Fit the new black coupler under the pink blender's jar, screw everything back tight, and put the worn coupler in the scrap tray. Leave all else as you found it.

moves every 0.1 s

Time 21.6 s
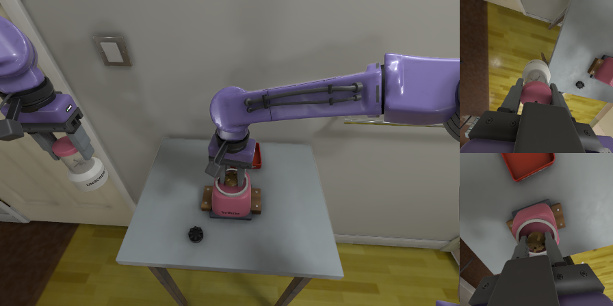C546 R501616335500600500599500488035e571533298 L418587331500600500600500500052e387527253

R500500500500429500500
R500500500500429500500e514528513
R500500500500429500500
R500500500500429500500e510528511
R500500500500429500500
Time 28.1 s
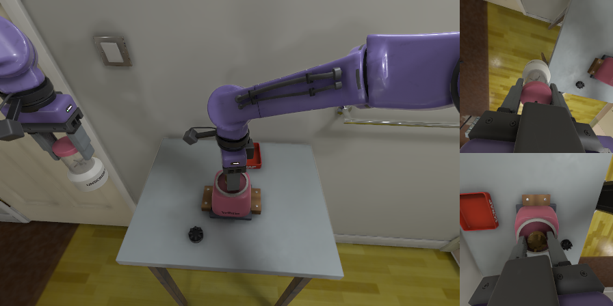C546 R501616335500600499515499401035e557521288 L418587331500600500600500500051e388527253

R501500500500435500500e525517517
R501500501500430501500
R501500501500429501500e527524520
R500500501500429500500
R500500501500429501500e522526517
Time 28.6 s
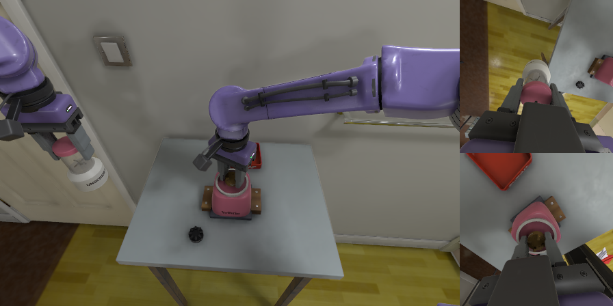C546 R501616335501600500591499458035e567529296 L418587331500600500600500500051e388527253

R500500501500429501500e521527516
R500500501500429501500
R500500501500429501500e517528514
R500500501500429501500
R500500501500429501500e514528512
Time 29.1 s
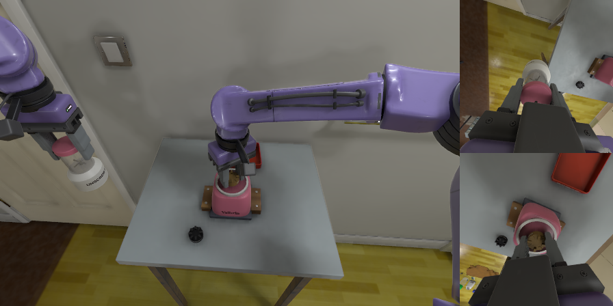C546 R501615335500600500582500558035e574539302 L418587331500600500600500500051e388527253

R500500501499429500500
R500500501499429500500e510529511
R500500501499429500500
R500500500499429500500e507528509
R500500500499429500500
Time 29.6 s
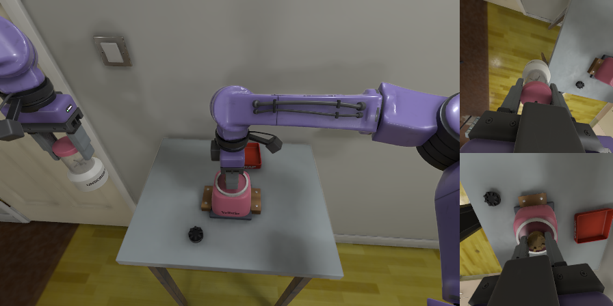C546 R501615335500600500491500600035e579551306 L418587331500600500600500500051e387527253

R500500500499429500500e504527507
R500500500499428500500
R500500500499428500500e502528506
R500499500499428500500
R500499500500429499500e499526505
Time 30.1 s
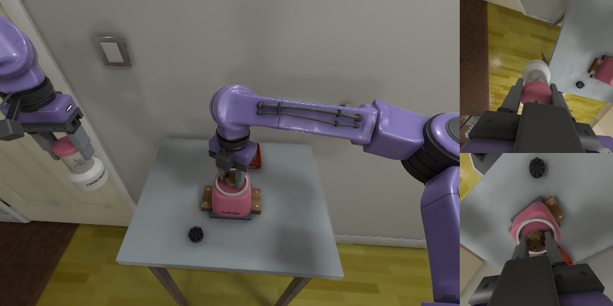C546 R501615335500600500409499542035e580562308 L418587331500600500600500500051e387527253

R500499500500429499500
R500499500500429499500e496526504
R500499500500429499500
R500499500500429499500
R500499500500429499500e496525501
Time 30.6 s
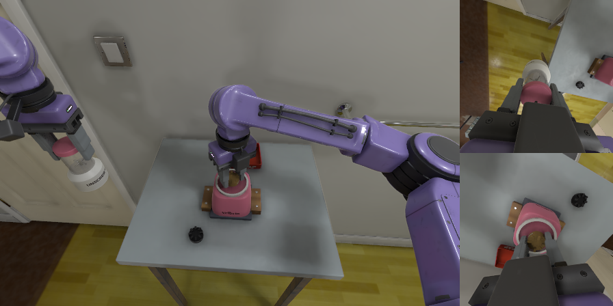C546 R501615335500600500418499442035e580573309 L418587331500600500600500500051e387527253

R501499500500429500500
R501499500500429500500
R501499500501432500500e493524500
R501499500501452500500
R501499500501474500500
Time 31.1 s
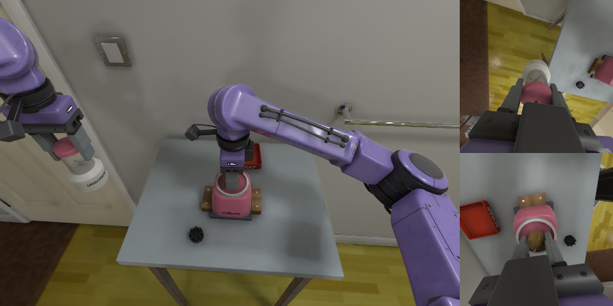C546 R501615335500600499502499400035e578583309 L418587331500600500600500500051e388527253

hold
hold
hold
R501499501501524500511
R501499501501547500500e504481501
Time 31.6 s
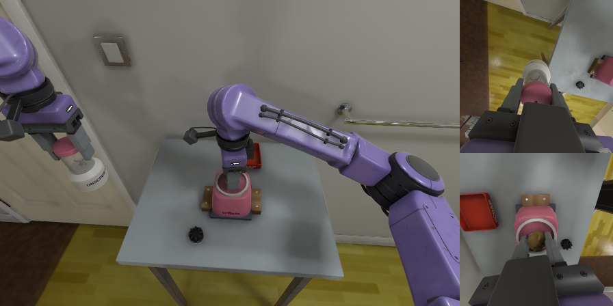C546 R501615335500600500506500400046e577583310 L418587331500600500600500500051e388527253

R500500500500565500500
R500500499500570500500e505476500
R500500499500571500500
R500500500500571500500e505475498
R500500500500571500500e503476498
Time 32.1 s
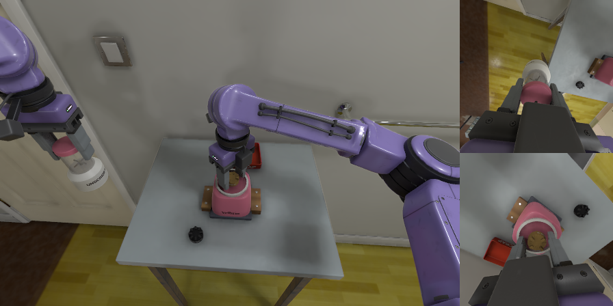C546 R501615335500600500419500441046e580572309 L418587331500600500600500500051e388527253

R500499500500571500500
R500499500500572500500e501475497
R500499500500572500500
R500500499500571500500e499476496
R500500499500571500500
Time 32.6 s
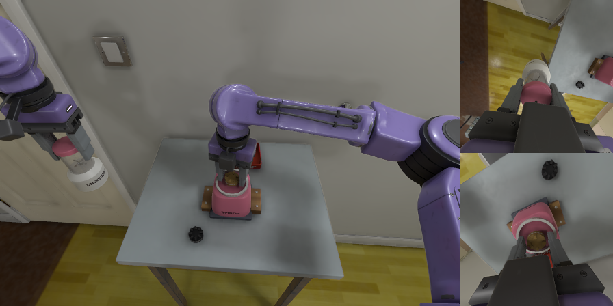C546 R501615336500600500409500541046e580561308 L418587331500600500600500500051e387527253

R500500500500571500500e498477495
R500499500500571500500
R500499500500571500500e496476494
R500499500500571500500
R501500500500571500500e494477493
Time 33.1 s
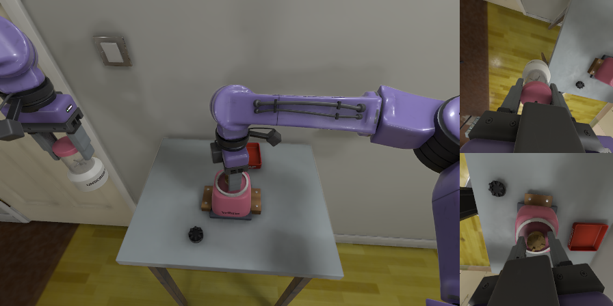C546 R500615335500600500490500599046e578551305 L418587331500600500600500500051e387527253

R500500500500571500500
R500500500500571500500e491476491
R500499500500571500500
R500499500500571500500e489475489
R500499500500571500500
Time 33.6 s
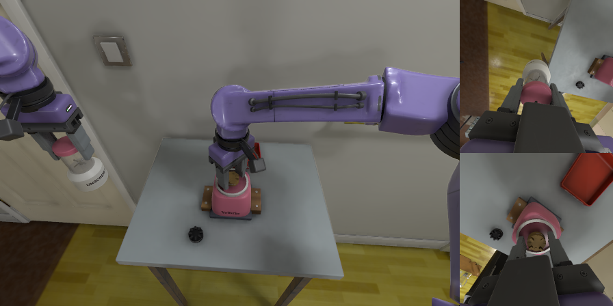C546 R500615335500600500581500559046e574539301 L418587331500600500600500500051e388527253

R500500499500571500500e486476488
R501500500500571500500
R501499500500571500500e483476485
R500499500500571500500
R500499500500571500500e479477483
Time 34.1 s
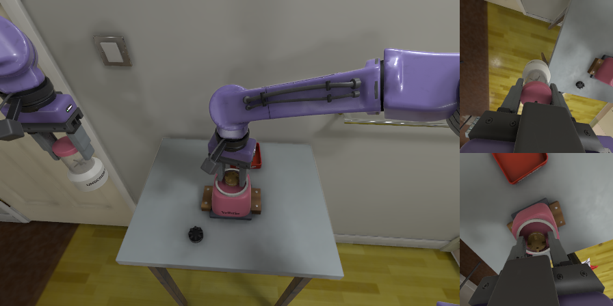C546 R501615335500600500591499459046e567529295 L418587331500600500600500500051e387527253

R500500500500571500500
R500500500500571500500e477480482
R500500500501567500500
R500499500501547500500
R501499500500525500500
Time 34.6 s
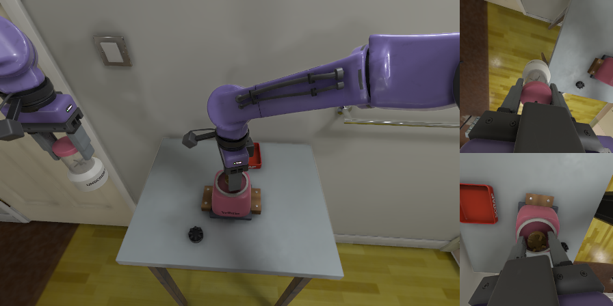C546 R501615336500600500517500401046e557520288 L418587331500600500600500500051e388527253

hold
R501500500
hold
hold
hold
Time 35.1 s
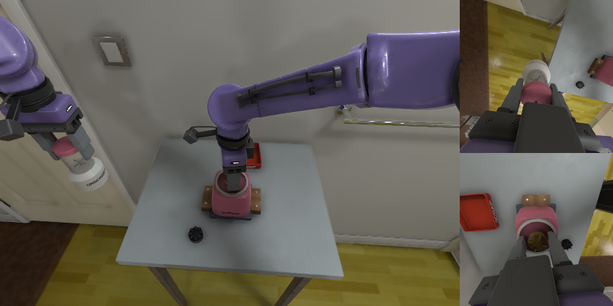C546 R501615335500600500510500400046e556520287 L418587331500600500600500500051e387527253

R500500500500477500477e511506508
R500500500500453500500
R500500500500435500500e526519519
R500500500500430500500
R500500500500429501500e526524519
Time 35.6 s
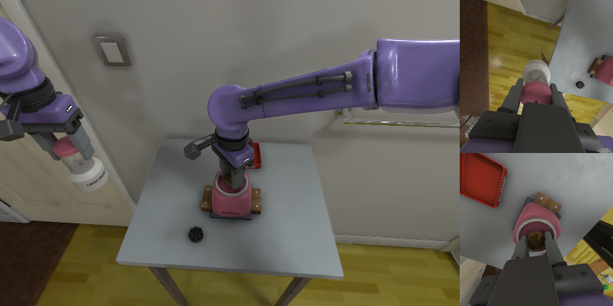C546 R500615335501600500566499425035e563525292 L418587331500600500600500500051e387527253

R500500500500429501500
R500500500500429501500e522526518
R500500500500429500500
R500500500500429501500e519528516
R500500500500429501500
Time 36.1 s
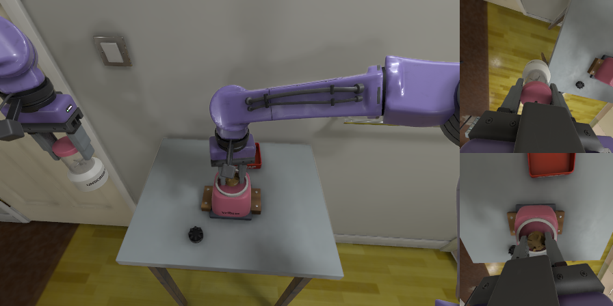C546 R501615335500600500598500520035e572535299 L418587331500600500600500500051e387527253

R500500500500429500500e515529513
R500500500499429500500
R500500500499429500500e511528511
R500500500499429500500
R500500500499429500500e508526509
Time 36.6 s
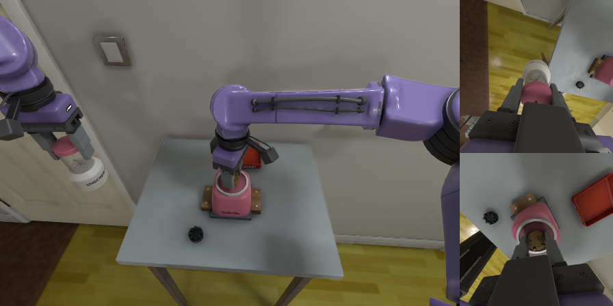C546 R501615335500600500532500595035e577546304 L418587331500600500600500500051e387527253

R500500500499429500500
R500500500499429500500e505528508
R500500500499429500500
R500500500499429500500e503528507
R500499500499429500500
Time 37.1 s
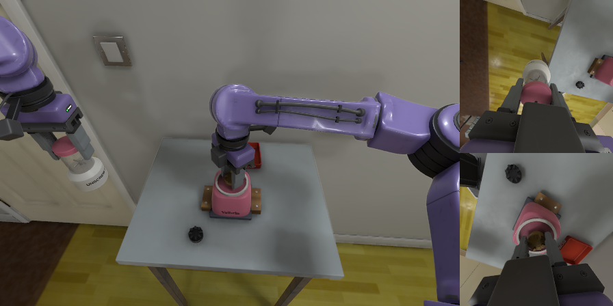C546 R501615335500600500434500575035e580557307 L418587331500600500600500500051e387527253

R500499500499429500500e499527506
R500499500500429499500
R500499499500429499500e498525504
R500498499500429499500
R500498499500428499500e496524503
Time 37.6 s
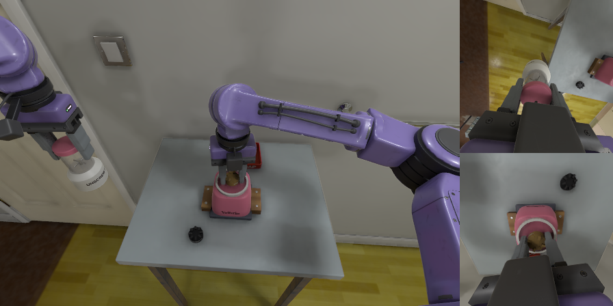C546 R501615335500600500402499481035e580568309 L418587331500600500600500500051e388527253

R500498499500428499500
R500497499500428500500e494525502 Le499501500
R500497499500429500500
R500499499500429500500e493525501
R500500500500433500500
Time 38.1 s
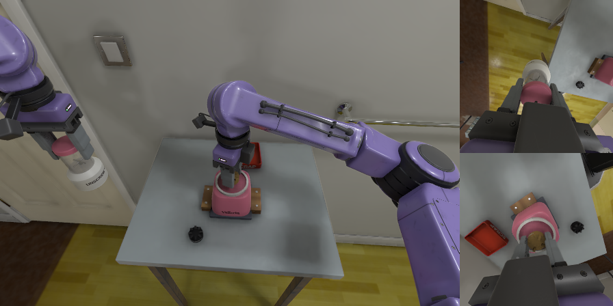C546 R501614335500600500468500405035e578578310 L418587331500600500600500500051e387527253

R500500500500452500500
hold
hold
hold
R500500500500500500500
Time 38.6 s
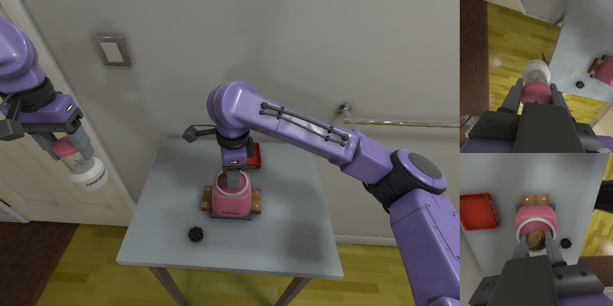C546 R500614335500600500510500400035e577582310 L418587331500600500600500500051e387527253

hold
R500495500
R500486500
R502478505500503500500e497485502
R504475514500508500500
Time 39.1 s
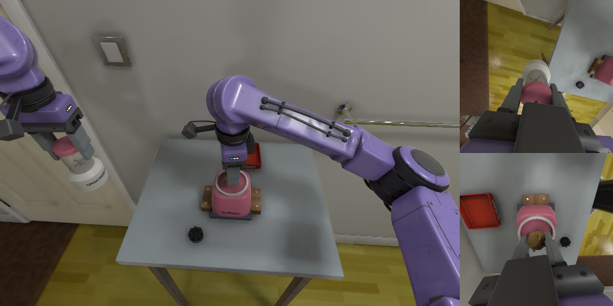C546 R501610336500600500509500400035e577579310 L418587331500600500600500500051e387527253

R508481528500513500500
R511491543500515500500
R514501553500516500500
R516507559501516500500e484507503
R517513560501516500500
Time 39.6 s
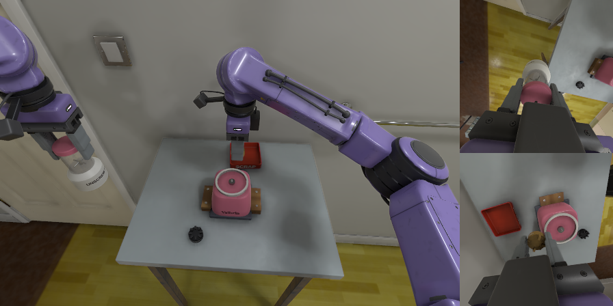C546 R505606353500600499488499401035e573576311 L418587331500600500600500500051e387527253

R517522558501516500500
R515533552501516500500
R512542544501516500500
R509544534501516500500
R507541524501516500500e486519499
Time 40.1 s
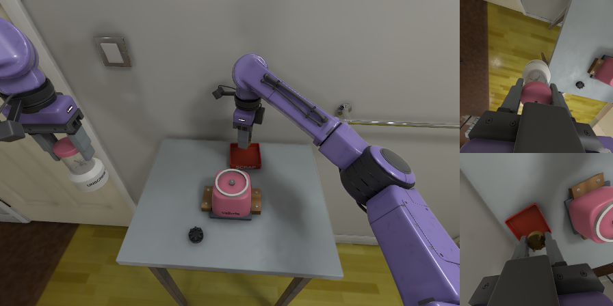C546 R511620374500600498465498406035e564582312 L418587331500600500600500500051e387527253

R505530515502513500500e492514500
R503518508501508500500
hold
hold
hold
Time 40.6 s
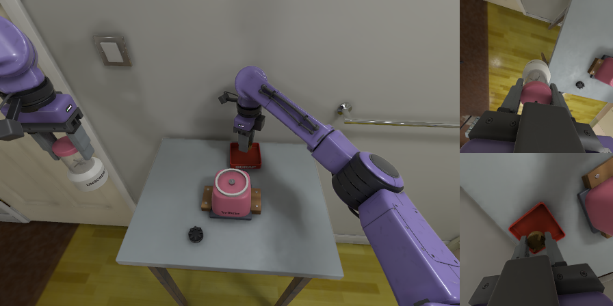C546 R512628378500600500454499411035e562585311 L418587331500600500600500500051e387527253

hold
R500508499
R500517499
R500523498
R500523499
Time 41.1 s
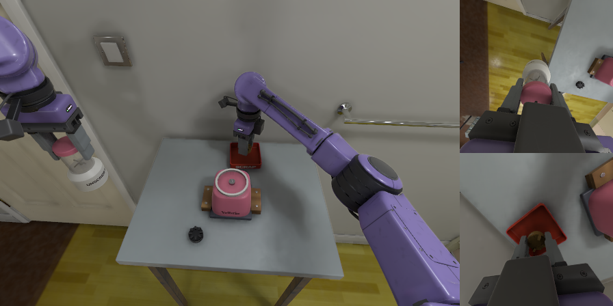C546 R512632378500600499455499411035e562587311 L418587331500600500600500500051e387527253

R500520499
R500517500
R500512500
R500509500
hold
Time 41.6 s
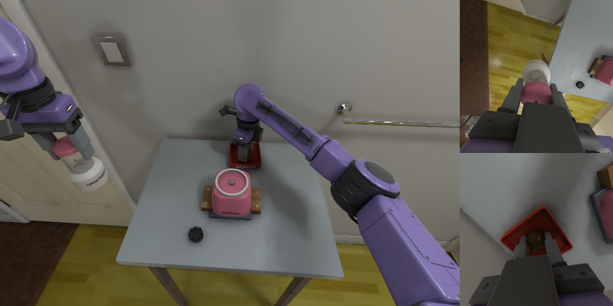C546 R512639378500600500455499411035e562590311 L418587331500600500600500500051e387527253

R500503500
hold
hold
hold
R500500500
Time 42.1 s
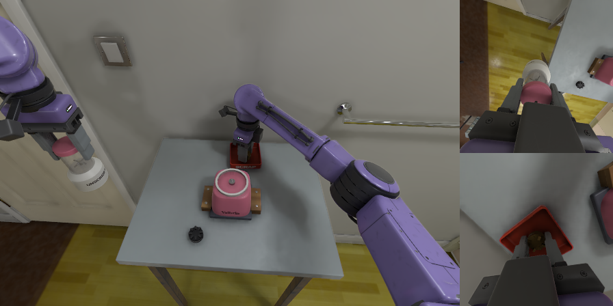C546 R512639378500600500455499411035e562590311 L418587331500600500600500500051e387527253

hold
hold
hold
hold
hold
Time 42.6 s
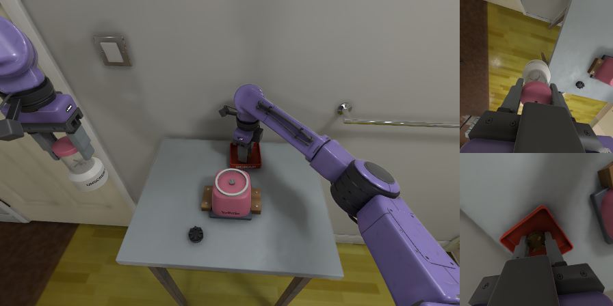C546 R512639378500600500455499411035e562590311 L418587331500600500600500500051e387527253

hold
hold
R500500500500500500510
R500500500500500500508
hold
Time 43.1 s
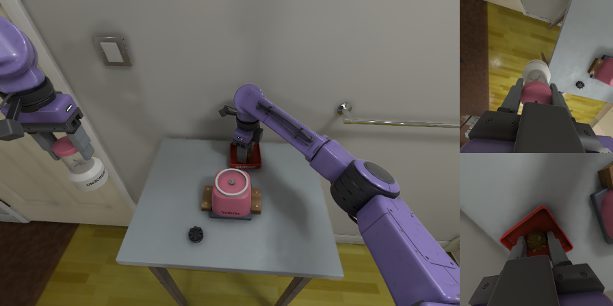C546 R512639378500600499455499411043e562590311 L418587331500600500600500500051e387527253

hold
R500497500
R500488499
R499475498
R499459497500502500500
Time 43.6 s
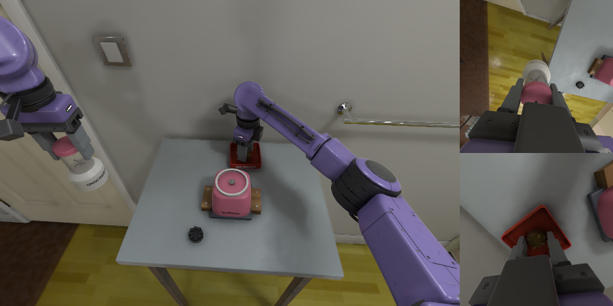C546 R512636377500600499455499411043e563588311 L418587331500600500600500500051e387527253

R497447494500503500517e502477503
R494441488500504500500e503474503
R490442480500503500500e506473502
R484451468500504500500e511475501
R479462456500504499500e512480501
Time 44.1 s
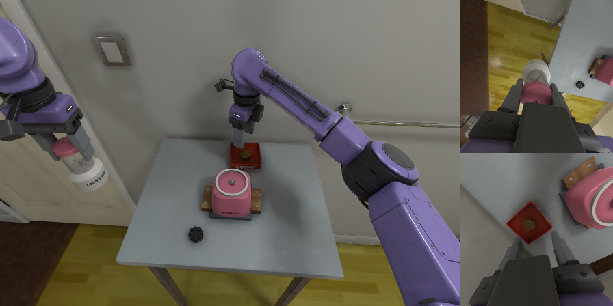C546 R509613372500600500450500413060e565578312 L418587331500600500600500500051e387527253

R474477447e513487498
R471488442499503500500e510491499
R470496441499504500500e507492499
R470499440499504500500e504492499
R469500439499504500500e498491500
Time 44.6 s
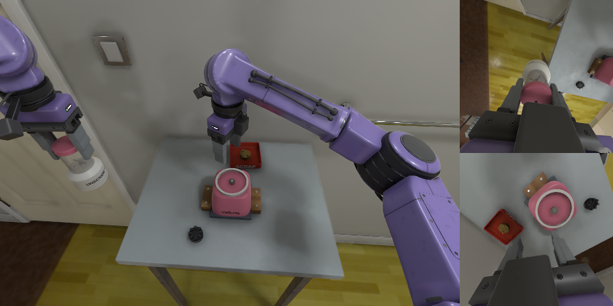C546 R497606348500600501446501416060e569573311 L418587331500600500600500500051e387527253

R469501439499503500500e495490500
R469505439499504500500e489492501
R470510441499504500500e488496501
R472521444499504500500e484506502
R475531450499503500500e484514502
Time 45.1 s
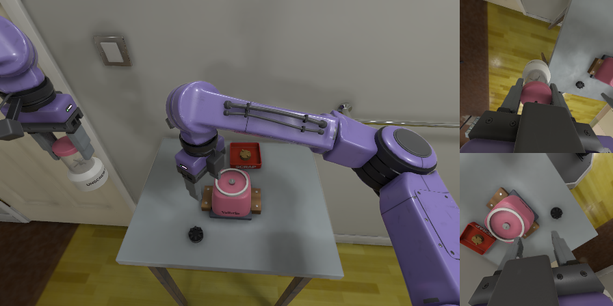C546 R484610324501600501441501419060e566571312 L418587331500600500600500500051e387527253

R480543460499503501500
R485548470499503501500
R490545480500504501500
R494537487500503500500
R497523492500502500500
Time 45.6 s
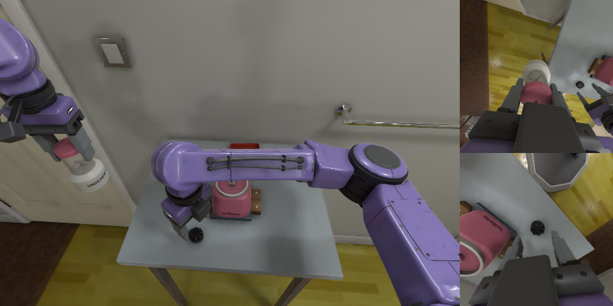C546 R478629311500600500437500422060e561581312 L418588331500600500600500500051e387527253

R499511497
hold
hold
hold
R500501500500500500492
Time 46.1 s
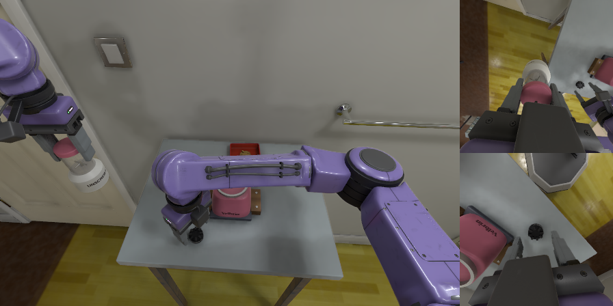C546 R477631310500600500437500423060e561582312 L418588331500600500600500500051e387527253

R501508500e501510499
R502516500
R502520500
R502520500
R501517499
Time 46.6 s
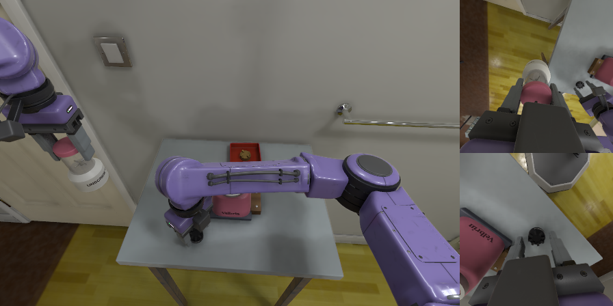C546 R478637310500600500437500423052e561586311 L418587331500600500600500500051e387527253

R500513499
R500508499
hold
hold
hold
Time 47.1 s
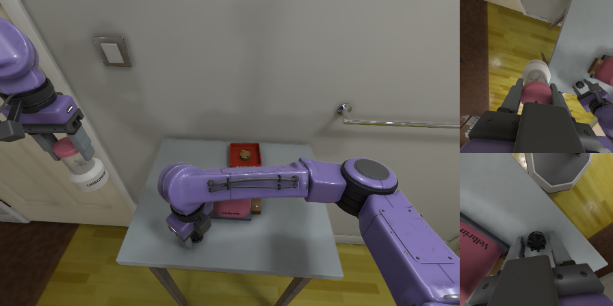C546 R478640310500600500437500423052e562588311 L418587331500600500600500500051e387527253

R500500500500500500471
hold
hold
hold
hold
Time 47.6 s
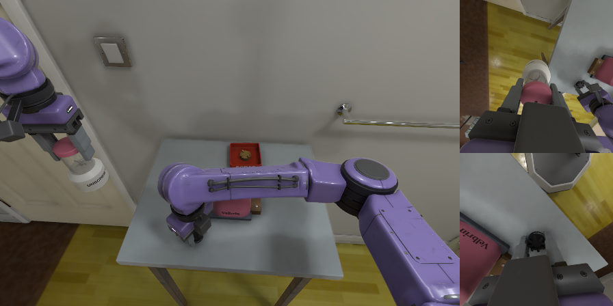C546 R478640310500600500437500423035e562588311 L418587331500600500600500500051e387527253

R500499500
R500496500
R501488501
R502477501e502489502
R503464503
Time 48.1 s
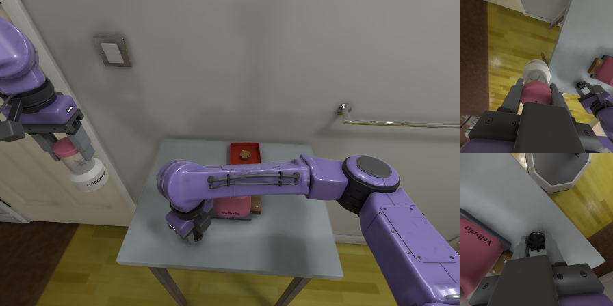C546 R478637310500600500437500423035e562586311 L418587331500600500600500500051e387527253

R503453503500499500500
R504444505500495500500e503464503
R506441507500489500500e503465501
R513444514500485500500e508472499
R520452522500483500500 Le500500500
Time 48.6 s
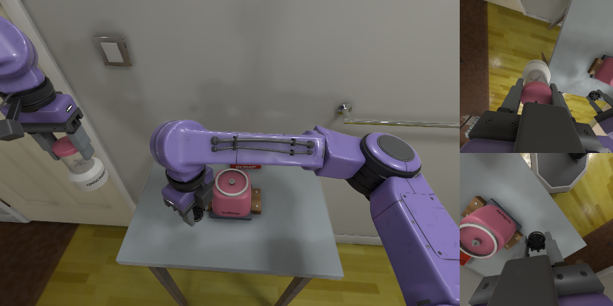C546 R480614313500600500445500417035e563573312 L418587331500600500600500500051e387527253

R529467532499483500500
R535479539500483500500
R538492541500483499500e526511497
R536499539500483499500
R530506533500483499500
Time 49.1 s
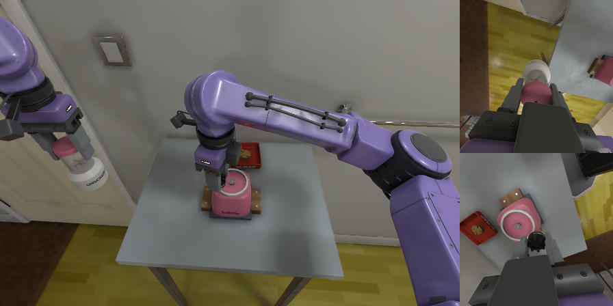C546 R494605328500600500467500405035e573573311 L418587331500600500600500500051e387527253

R523513526500483500500
R514518516501483500500
R507518508500484500500
R503513503500488500500
hold
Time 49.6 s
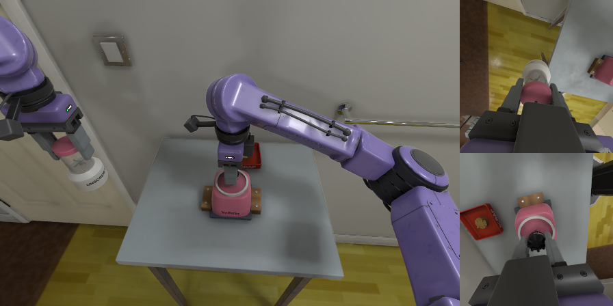C546 R500611335500600499491499400035e577581310 L418587331500600500600500500051e387527253

hold
R500500499
hold
hold
hold
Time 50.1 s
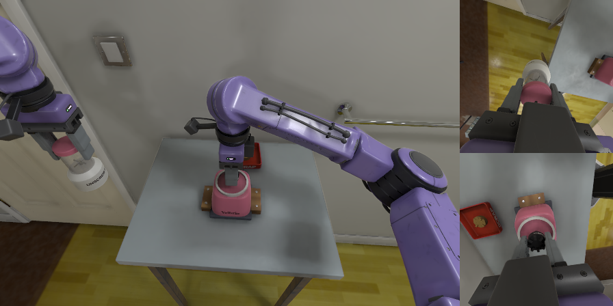C546 R501612335500600499493499400035e577581310 L418587331500600500600500500051e387527253

R500502500
R500503500
R500505500
R500505499
R500505499
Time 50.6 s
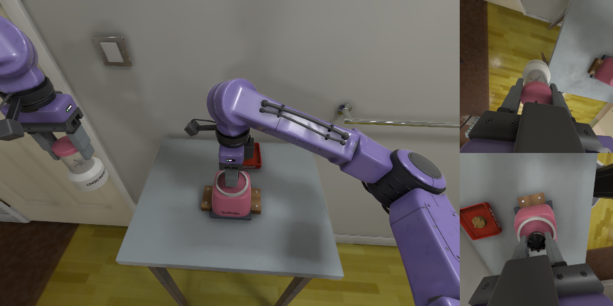C546 R500613335500600499493499400035e577582310 L418587331500600500600500500051e387527253

R500505500
R500505500
R500505500
hold
R500503500500500500500
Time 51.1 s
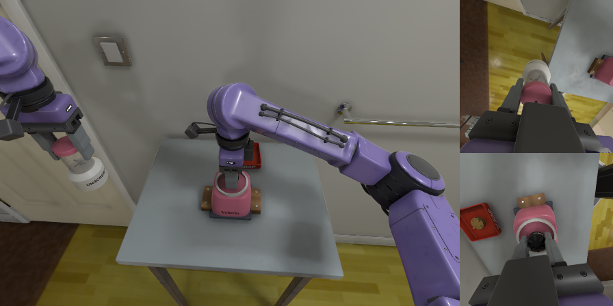C546 R500615335500600500492500400035e577583310 L418587331500600500600500500051e387527253

hold
hold
hold
R500503500500522500500e502496500
R500503500500545500500
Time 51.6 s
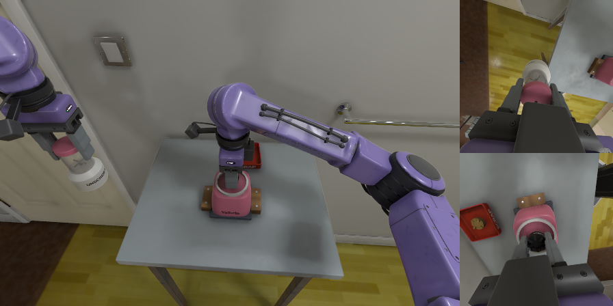C546 R501615335500600500488500401035e577583310 L418587331500600500600500500051e387527253

R500502500500563500500e506481500
R500502500500568500500
R500502500500570500500e505478500
R500502500500570500500
R500502500500570500500e504475498
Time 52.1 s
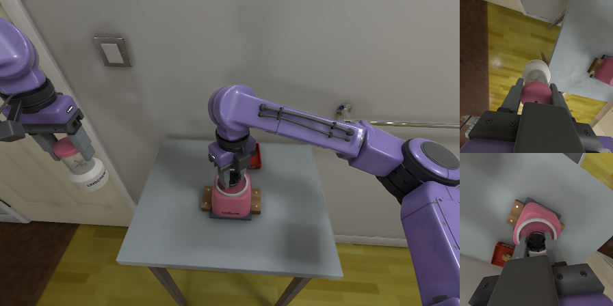C546 R500616335500600500412500453035e579574310 L418587331500600500600500500051e387527253

R500502500500570500500e502476498
R500502500500570500500
R500502500500570500500e500476497
R500502500500570500500
R500502500500570500500e499477496
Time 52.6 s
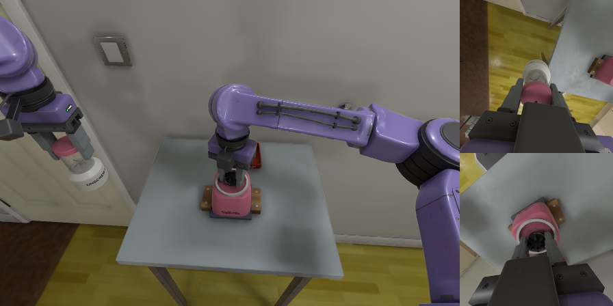C546 R500615335500600500414500550035e580563308 L418587331500600500600500500051e387527253

R500502500500570500500
R500502500500570500500e498478495
R500501500500570500500
R501501500500570500500e496478494
R501501500500569500500
